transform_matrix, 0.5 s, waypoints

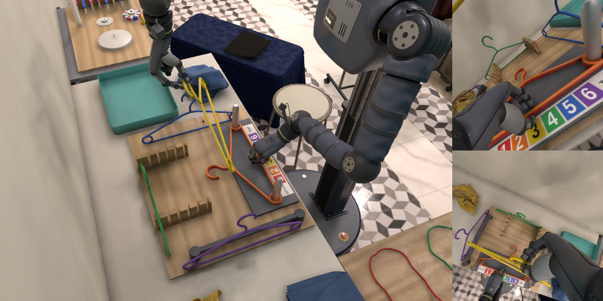R 577 -18 464, -59 24 -77, 77 -10 -62, 4, tips 15 36 124, 24 55 125, 7 55 124, -10 43 56, -22 42 51. L 328 12 48, 10 -4 -99, -99 7 -11, 20, tips 15 -30 124, 24 -64 126, 6 -64 125, -10 -41 63, -22 -40 57. Base. Camera 752 750 1111, -23 -59 -77, -93 37 0
right matrix: 0.229 0.775 -0.589 0.577 0.965 -0.102 0.241 -0.018 0.126 -0.624 -0.771 0.464; gripper: 0.004; thumb: 0.015 0.036 0.124; index: 0.024 0.055 0.125; middle: 0.007 0.055 0.124; ring: -0.010 0.043 0.056; little: -0.022 0.042 0.051
left matrix: -0.073 -0.992 0.102 0.328 -0.997 0.068 -0.045 0.012 0.037 -0.105 -0.994 0.048; gripper: 0.020; thumb: 0.015 -0.030 0.124; index: 0.024 -0.064 0.126; middle: 0.006 -0.064 0.125; ring: -0.010 -0.041 0.063; little: -0.022 -0.040 0.057
base: 0.000 0.000 0.000

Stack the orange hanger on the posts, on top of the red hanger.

right matrix: 0.229 0.774 -0.590 0.577 0.965 -0.102 0.240 -0.018 0.126 -0.625 -0.771 0.464; gripper: 0.000; thumb: 0.017 0.052 0.119; index: 0.022 0.047 0.122; middle: 0.006 0.048 0.121
left matrix: -0.072 -0.992 0.102 0.327 -0.997 0.068 -0.044 0.012 0.037 -0.105 -0.994 0.068; gripper: 0.024; thumb: 0.015 -0.028 0.124; index: 0.024 -0.066 0.126; middle: 0.006 -0.066 0.125; ring: -0.010 -0.041 0.066; little: -0.021 -0.040 0.059
